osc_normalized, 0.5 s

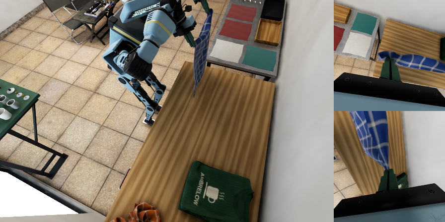R 439 -147 1291, 55 -1 -84, 84 1 55, 2. L 432 142 1304, 55 0 -84, 0 -100 0, 2. Base. Camera 622 -848 1852, -24 45 -86, 92 38 -5

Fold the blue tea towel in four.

[0.020, 0.004, 0.071, 0.005, -0.028, 0.000, 1.00, 0.017, -0.001, 0.070, -0.007, -0.035, 0.000, 1.00, 0.000, 0.000, 0.000]
